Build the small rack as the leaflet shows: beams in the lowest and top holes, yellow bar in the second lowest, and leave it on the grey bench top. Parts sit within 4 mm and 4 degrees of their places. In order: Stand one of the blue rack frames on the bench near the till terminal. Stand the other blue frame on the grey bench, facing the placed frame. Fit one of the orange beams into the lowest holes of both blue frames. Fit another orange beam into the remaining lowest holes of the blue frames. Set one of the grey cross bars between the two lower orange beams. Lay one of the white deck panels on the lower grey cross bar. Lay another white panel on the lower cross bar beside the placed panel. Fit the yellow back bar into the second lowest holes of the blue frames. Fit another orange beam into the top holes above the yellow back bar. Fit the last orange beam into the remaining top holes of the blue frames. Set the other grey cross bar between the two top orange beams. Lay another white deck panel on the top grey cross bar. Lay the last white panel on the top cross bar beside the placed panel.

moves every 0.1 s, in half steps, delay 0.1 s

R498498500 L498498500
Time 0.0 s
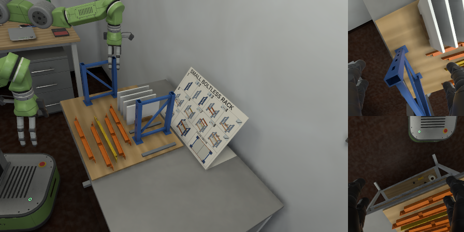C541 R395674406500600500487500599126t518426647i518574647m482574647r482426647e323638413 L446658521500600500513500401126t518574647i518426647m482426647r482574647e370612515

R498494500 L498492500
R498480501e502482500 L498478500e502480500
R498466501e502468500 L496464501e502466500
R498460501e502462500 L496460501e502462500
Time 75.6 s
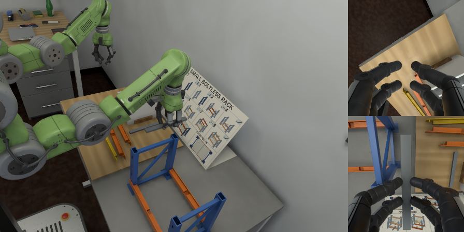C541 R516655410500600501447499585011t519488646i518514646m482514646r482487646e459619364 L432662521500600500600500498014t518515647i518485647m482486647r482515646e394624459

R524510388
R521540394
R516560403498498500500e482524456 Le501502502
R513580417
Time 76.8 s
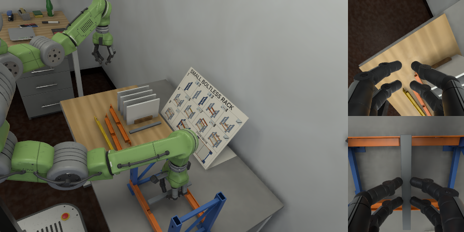C541 R524694363499600500446499584011t519488646i518514646m482514646r482487646e451639342 L433661521500600500600500498014t518515647i518485647m482486647r482515646e394624459

R499528498
R499512498
hold
hold
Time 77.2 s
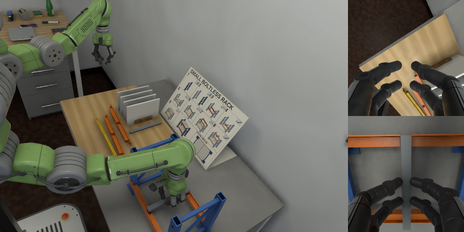C541 R524701362500600500446500584011t519488646i518514646m482514646r482487646e450642342 L432661521500600500600500498014t518515647i518485647m482486647r482515646e394624459

hold
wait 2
R500500500
R498500501
hold
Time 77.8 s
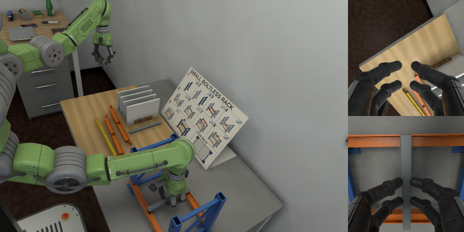C541 R524701363500600500446500584011t519488646i518514646m482514646r482487646e450642342 L432661521500600500600500498014t518515647i518485647m482486647r482515646e394624459

R498498500
hold
hold
R499508498
R500518498
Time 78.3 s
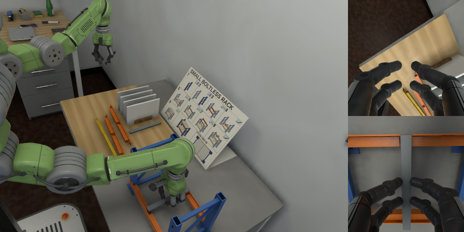C541 R524701363500600500446500584011t519488646i518514646m482514646r482487646e450642342 L432661521500600500600500498014t518515647i518485647m482486647r482515646e394624459

R500522498
R498520500
R498518500
R496516499
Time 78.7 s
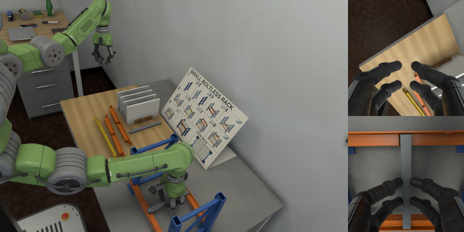C541 R524706363500600500446500584011t519488646i518514646m482514646r482487646e450643342 L433661521500600500600500498014t518515647i518485647m482486647r482515646e394624459

R497510497
R497508497
hold
hold
R497496497
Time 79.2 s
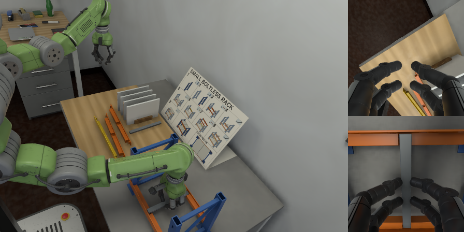C541 R524707363500600500446500584010t519488646i518514645m482514646r482487646e450644342 L432661521500600500600500498014t518515647i518485647m482486647r482515646e394624459

R497484497
R499476498
R498474500
R498484500
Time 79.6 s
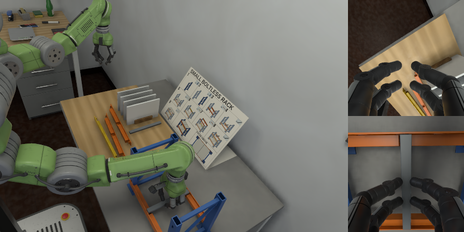C541 R524704363500600500446500584011t519488646i518514646m482514646r482487646e450643342 L433662521500600500600500498014t518515647i518485647m482486647r482515646e394624459

hold
R499498498
hold
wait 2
R499500498500500498500
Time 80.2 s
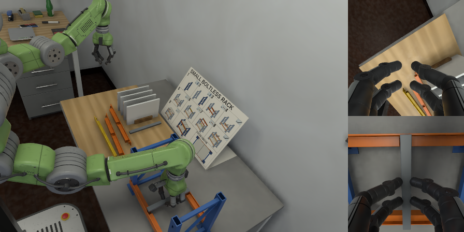C541 R524702363500600500446500584011t519488646i518514646m482514646r482487646e450642342 L433661521500600500600500498014t518515647i518485647m482486647r482515646e394624459

R499500498501500494500
R499506498
R498512500
R498516500
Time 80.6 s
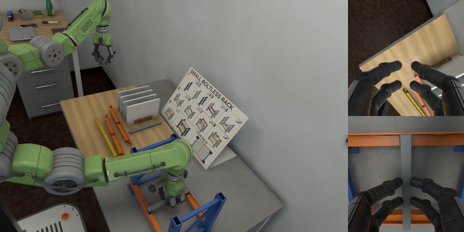C541 R524703363502600501446501584011t519488646i518514646m482514646r482487646e448643341 L432661521500600500600500498014t518515647i518485647m482486647r482515646e394624459

R500516500
R500516498
R499514498
hold
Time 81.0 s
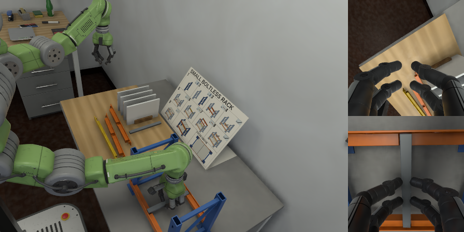C541 R524706363502600501446501584011t519488646i518514646m482514646r482487646e449644341 L432661521500600500600500498014t518515647i518485647m482486647r482515646e394624459

hold
hold
Rt500510496i500486494m500486494r500514494 L512502486500490500500
Rt500503498i500495498m500495498r500505498 L526508471500478500500
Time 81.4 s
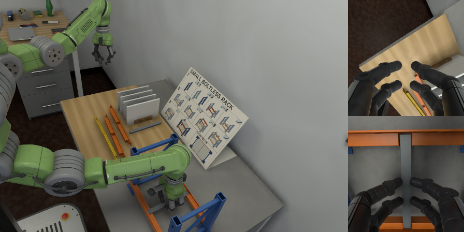C541 R524707363502600501446501584011t519488646i518514646m482514646r482487646e448645341 L432661521500600500600500498014t518515647i518485647m482486647r482515646e394624459

Rt500499500i500501500m500501500r500499500 L542514455500464500500
Rt500499500i500501500m500501500r500499500 L553518445500450500500
R499498498t500499500i500502500m500502500r500499500 L556520442500440500500
R499494498t500498500i500502500m500502500r500498500 L556520442500434500500
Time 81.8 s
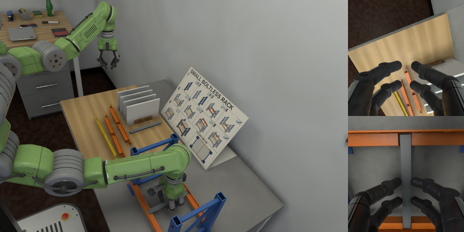C541 R524707363502600501446501584015t519486647i518516646m482515646r482486646e448645341 L441664513500600500597500523014t518515647i518485647m482486647r482515646e397628455

R498484500t500494500i500506500m500505500r500494500 L551518445500434498500
R498470500t500488500i500511500m500511500r500488500 L548516448500434498500
R498456500t500484500i500516500m500516500r500484500 L546516448498432500500
R499450498t500482500i500518500m500518500r500482500 L546514450498432500500
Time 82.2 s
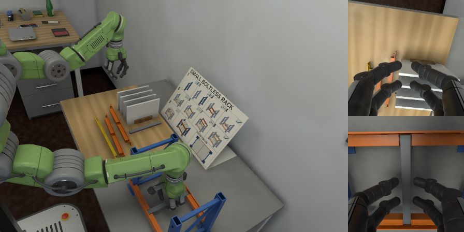C541 R524704363502600501446501584026t519480647i518521646m482520646r482480646e448644341 L453669502500600501575499566014t518515647i518485647m482486647r482515646e401635450

R499450498t500482500i500519500m500519500r500481500 L546514450500434498500
R499454498t500482500i500519500m500519500r500481500 L544514449500434498500
R498464500t500482500i500519500m500519500r500481500 L544512449500434500500
R498476501t500482500i500519500m500519500r500481500e506480501 L541512451498434500500
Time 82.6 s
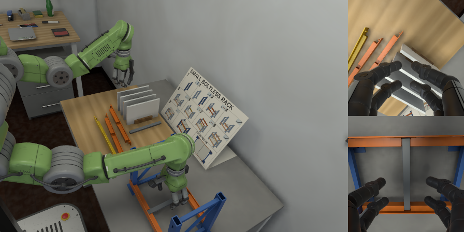C541 R524694362503600501446501584071t519457647i518543647m482542647r482459647e449641341 L463672491500600501535499594014t518515647i518485647m482486647r482515646e406638446

R500488502t500483500i500519500m500519500r500481500 L539512450499434498500
Rt500483500i500519500m500519500r500481500 L537514450500434498500
R498498500t500487500m500514500r500485500 L535512453500438500500
L531512458500446500500
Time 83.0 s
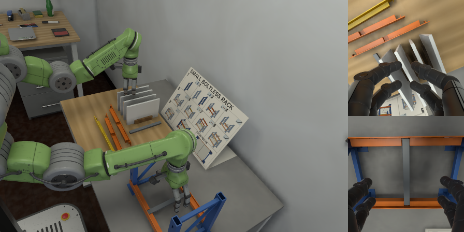C541 R525691363502600501446501584117t519434647i518567647m482566647r482435647e449638342 L472675480500600501487499599014t518515647i518485647m482486647r482515646e410641443

Rt500496500m500502500 L523512467500456500500
R498498500t500499500 L515512475500464500500
L508512485499474498500
L501510494499484498500
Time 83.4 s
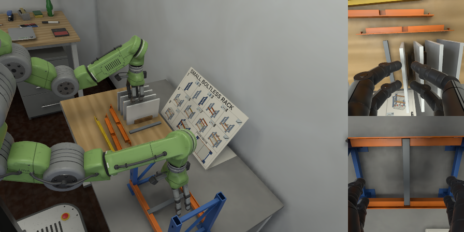C541 R525691363502600501446501584126t519426647i518574647m482574647r482426647e449638341 L478678473499600501454499589014t518515647i518485647m482486647r482515646e414643440

L499506498500492500500
hold
hold
hold
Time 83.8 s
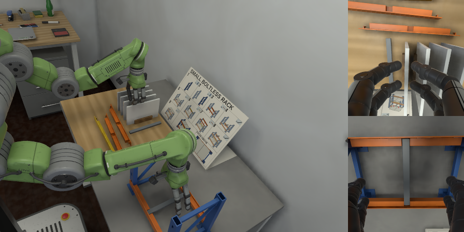C541 R524691363502600501446501584126t519426647i518574647m482574647r482426647e449638342 L479680472500600501447499585014t518515647i518485647m482486647r482515646e414645440

hold
L496498501
L495498503
hold
hold
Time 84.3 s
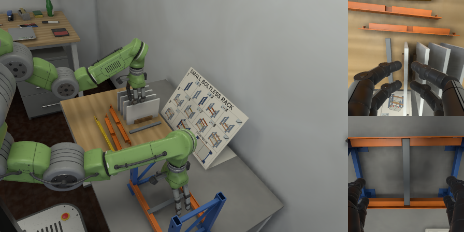C541 R525691363502600501446501584126t519426647i518574647m482574647r482426647e449638341 L478680473500600501447499585014t518515647i518485647m482486647r482515646e414645440

hold
L498510500
L500524500498498500500
L500530500
L498528500
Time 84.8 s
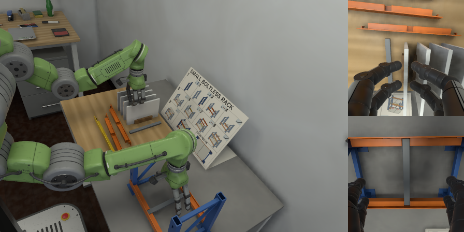C541 R524691363502600501446501584126t519426647i518574647m482574647r482426647e449638342 L478683473499600500447499585014t518515647i518485647m482486647r482515646e413646440

L498524500500500498500
L498518500
hold
L496502499
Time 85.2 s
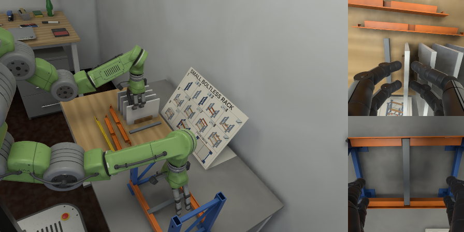C541 R525691363502600501446501584126t519426647i518574647m482574647r482426647e449638342 L479688473500600500447500585014t518515647i518485647m482486647r482515646e412647439

hold
hold
hold
Lt500494500i500506500m500505500r500495500
hold
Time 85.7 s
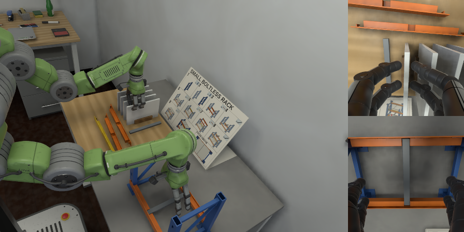C541 R525691363502600501446501584126t519426647i518574647m482574647r482426647e449638341 L479689473500600500447500585014t518515647i518485647m482486647r482515646e412648439

Lt500494500i500506500m500505500
Lt500499500i500506500m500505500r500495500
Lt500494497i500508496m500507497r500493497
Lt500485493i500521489m500520490r500480490
Lt500476487i500531480m500530481r500469481
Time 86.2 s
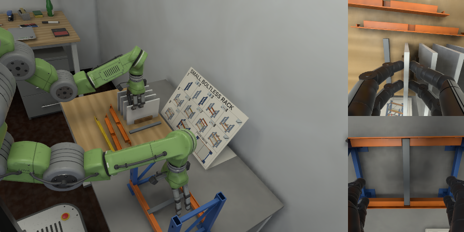C541 R525691363502600501446501584126t519426647i518574647m482574647r482426647e449638342 L479689473500600500447500585004t518511647i518490648m482490647r482511647e412648439

Lt500475486i500534478m500533479r500467479
hold
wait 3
L498482500
L498466500
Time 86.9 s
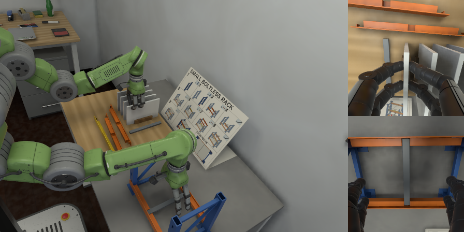C541 R525691363502600501446501584126t519426647i518574647m482574647r482426647e449638341 L479689473500600500447500585001t518509646i518491646m482491646r482509646e412648439

L498458500502500500500
L499460498503502503500
L500470494507506504500
L499482489511510505500
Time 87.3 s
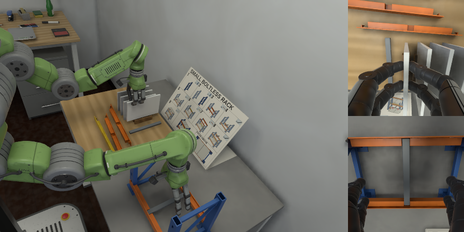C541 R525691363502600501446501584126t519426647i518574647m482574647r482426647e449638341 L479682472499600501447499585001t518509646i518491646m482491646r482509646e414645440

L500490485513512507500
L500492484515512508500
L500494477516516508500
L500496469520518509500
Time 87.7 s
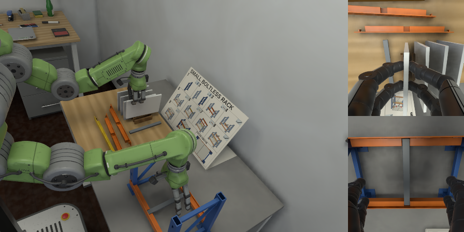C541 R525691363502600501446501584126t519426647i518574647m482574647r482426647e449638342 L479679470495599510455489588001t518509646i518491646m482491646r482509646e415644436

L500498461526522511500
R498494500500498500500 L501498455532526510500
R501480502500494500500 L498500452534530511500
R504460509502486500500 L498500452535530509500
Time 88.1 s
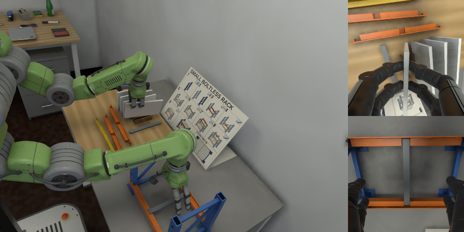C541 R525691363502600501445501584126t519426647i518574647m482574647r482426647e449638342 L480679463491595530471469590001t518509646i518491646m482491646r482509646e414646428

R508430517502474500500 L495500455535528507500
R510408525501460502500 L492502459536528505500
R508398535501448502500 L489502460535528501500
R502400540501442504500 L490502458535528501500
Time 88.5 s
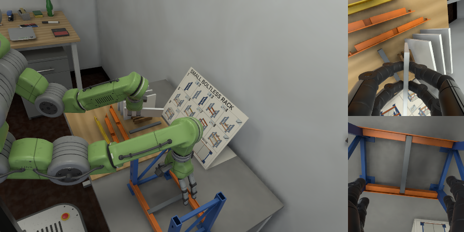C541 R527678366501600502431499572126t519426647i518574647m482574647r482426647e453631343 L479679454495583555493445583001t518509646i518491646m482491646r482509646e409650418

R496416542501442504500 L489502460535526499500
R488436547503444505500 L490502458534526496500
R482456555501446504500 L488502458534528496500
R476468564501444504500 L487500460533528494500
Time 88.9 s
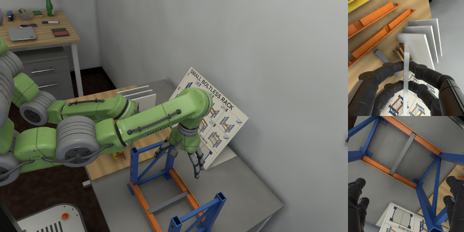C541 R526660375497600503407496537126t519426647i518574647m482574647r482426647e458617347 L478679446508566574507425566001t518509646i518491646m482491646r482509646e399656412

R469478575501440504500 L486502459533526492500
R462486583499436504500 L486502457532526489500
R458498586499434504500 L486502457532526489500
R453508587499434504500 L488500456530526489500
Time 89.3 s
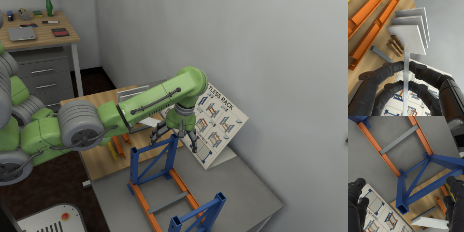C541 R520655390493600500400493494126t519426647i518574647m482574647r482426647e459610354 L476679437527546584514411544001t518509646i518491646m482491646r482509646e387660410

R449518588499434506500 L488500456528524486500
R447524586499436504500 L488500458524522487500
R447532577499440504500 L489498462519518488500
R447538569498446501500 L490498467517514490500
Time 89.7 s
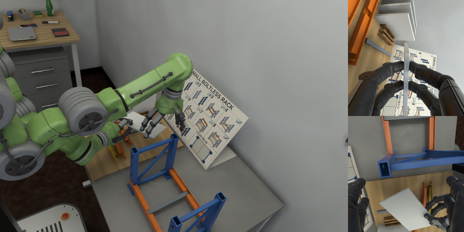C541 R510659409490599494415489448126t519426647i518574647m482574647r482426647e457608364 L475678427546526585512403522001t518509646i518491646m482491646r482509646e379662411

R453538556498454501500 L492498473512510493500
R463534542500462502500 L495498480507508496500
R476528523500474500500 L497498489
R487520509500484500500 L497498495502502499500
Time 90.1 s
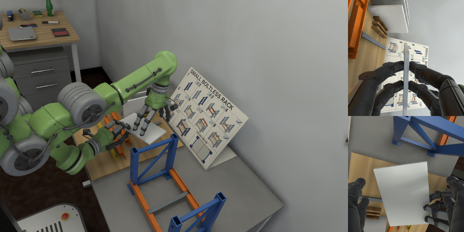C541 R501667421491599489439486422126t519426647i518574647m482574647r482426647e455610371 L474678421554515583509401513001t518509646i518491646m482491646r482509646e376662412

R495510503502492500500
R498502500
Re502516500 Le505486497
R499498498500500500500 Le505486497
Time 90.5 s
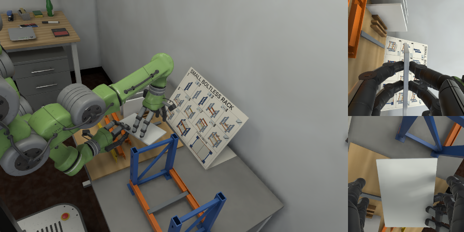C541 R499670423492599488446486417126t519426647i518574647m482574647r482426647e454612372 L474678421555514583508401512001t518509646i518491646m482491646r482509646e376663412

Le505486497
Le505486497
hold
hold
R494512499498500501500
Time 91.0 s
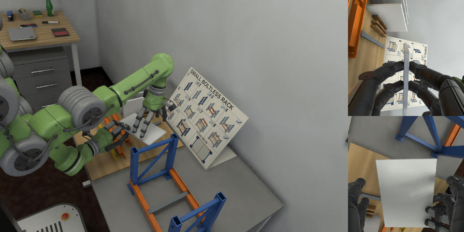C541 R499670423492599488446486417126t519426647i518574647m482574647r482426647e454613372 L474678421555514583508401512001t518509646i518491646m482491646r482509646e376663412

R492526498
R492532498497500503500
R492530498
R494526499
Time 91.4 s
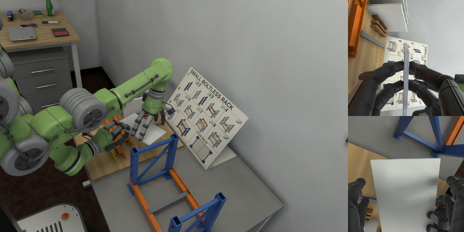C541 R498675422490599486446483418126t519426647i518574647m482574647r482426647e454615372 L474678421555514583508401512001t518509646i518491646m482491646r482509646e376663412

R495520497
hold
R499502498
hold
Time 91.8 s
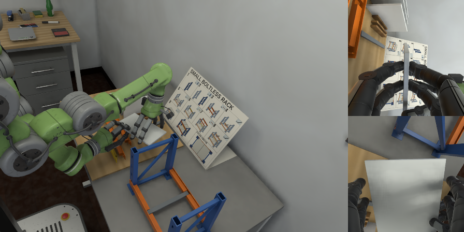C541 R498679422490599486446483418126t519426647i518574647m482574647r482426647e454618372 L474678421555514583508401512001t518509646i518491646m482491646r482509646e376663412

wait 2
Rt500505500i500495500m500495500r500506500
Rt500511500i500489500m500489500r500511500
Rt500511500i500489500m500489500r500511500
Rt500502501i500498501m500498501r500502501
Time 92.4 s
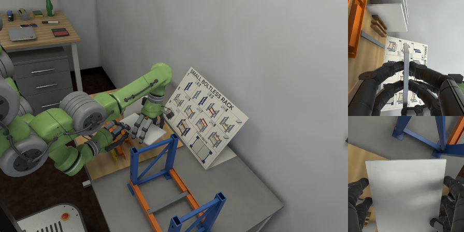C541 R498679422490599486446483418117t519434647i518566647m482566647r482434647e454618372 L474678421555514583508401512001t518509646i518491646m482491646r482509646e376663412

Rt500506503i500488504m500488504r500511504
Rt500515504i500474505m500474505r500526505
Rt500521503i500466503m500466503r500534503
hold
hold
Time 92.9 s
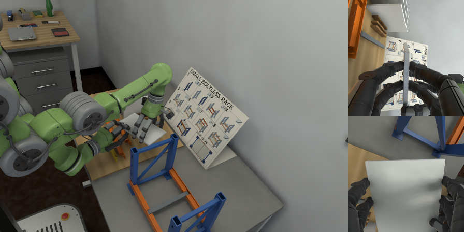C541 R498679422490599486446483418113t519435649i518564648m482564648r482436648e454618372 L474678421554514583508401512001t518509646i518491646m482491646r482509646e376663412

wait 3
Lt500488494i500518491m500518491r500483491
L497498497t500501500i500501500m500501500r500499500
Li500499500m500499500r500501500
L495498495t500501500i500499500m500499500r500501500
L487496484t500501499i500498499m500499499r500501499
L478494472t500502499i500498499m500498499r500502499
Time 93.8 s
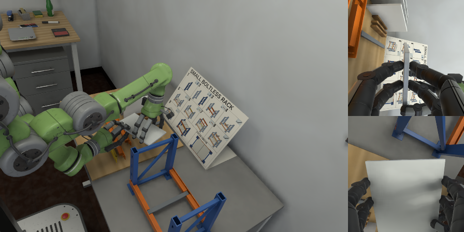C541 R498679422490599486446483417113t519435648i518564648m482564648r482436648e454618372 L474678420555514583508401512006t518511647i518489647m482488647r482511646e376663412

L469494469498498500500t500503499i500497499m500497499r500503499
L460494478496496501500t500503500i500497500m500497500r500503500
L445494496490490506500r500502501
L433496520485484511500t500501501
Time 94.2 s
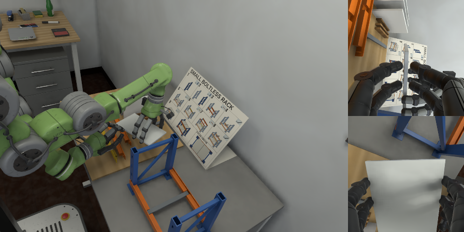C541 R498679422490599486446483418113t519435648i518564648m482564648r482436648e454618372 L468677415554516583508401513012t518514646i518486646m482486646r482513645e375662412

L427502545478478513500r500501501
R498496500 L429508560472474514500
R499480496500498500500 L441510570470472513500
R502460490500494500500 L453512573470472513500
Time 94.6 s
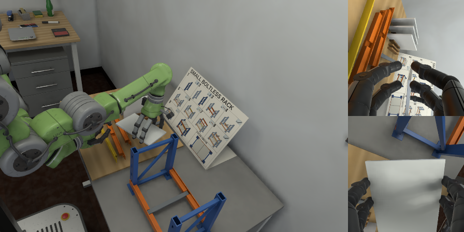C541 R498679422490599486446483418113t519435648i518564648m482564648r482436648e454618372 L453678423540533586514406530013t518515647i518486646m482485646r482515647e368662418

R509434482502486499500 L465512574470472511500
R514414470504478499500e500464485 L476510572469472509500
R521410458504474499500e501466480 L486508571467472508500e499498496
R530418448504470499500e504470476 L497506569467472506500e522500485
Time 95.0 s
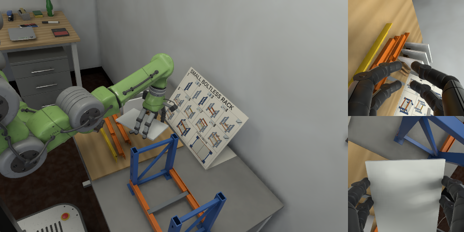C541 R500666418492599487454485412113t519435648i518564648m482564648r482436648e453612369 L445681438520555581513416553013t518515647i518486646m482485646r482515647e364661420

R544434431504464499500e510480469 L508502566468472504500
R556450417504458499500e513488464 L517498564466472504500e529500493
R564468409506456500500e518498461 L526496560465472501500e577494499
R567482406506454500500e522508460 L535492556465470499500e592492511
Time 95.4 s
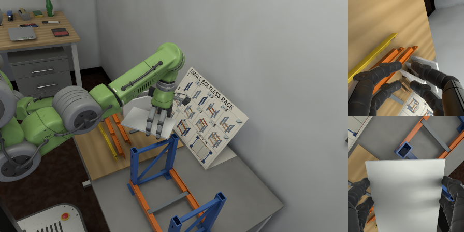C541 R509652405497599490478490403113t519435648i518564648m482564648r482436648e454608362 L445683452503574567503433574013t518515647i518486646m482485646r482515647e370660417

R570500404506454500500 L542488554466470497500e596482522
R567514406506454500500 L545486552466472496500
R559538412506454501500 L548486553467472494500
R552556418506454501500 L548488553468472490500
